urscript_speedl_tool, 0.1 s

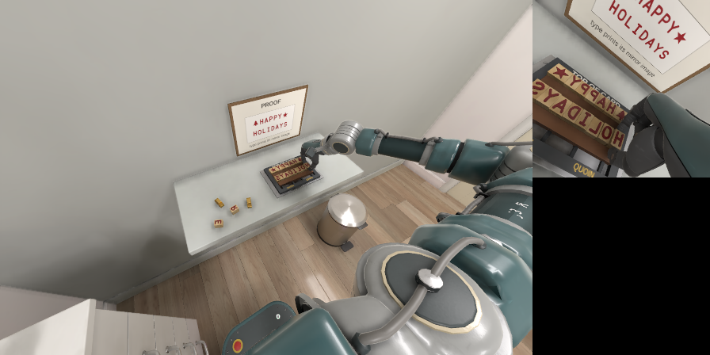R 160 500 485, 0 100 1, -45 -1 89, 14, tips 15 27 124, 15 67 125, 7 45 63, -10 43 56, -22 42 51. Camera 1385, 0 77 64, 100 0 0

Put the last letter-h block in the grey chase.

speedl(in_tool([-0.002, 0.002, -0.004, 0.00, 0.00, 0.00]), a=5)
rq_move(208)
set_thumb([0.000, 0.000, 0.000])
set_index([0.000, 0.000, 0.000])
set_middle([0.000, 0.000, 0.000])
set_ring([0.000, 0.000, 0.000])
set_little([0.000, 0.000, 0.000])
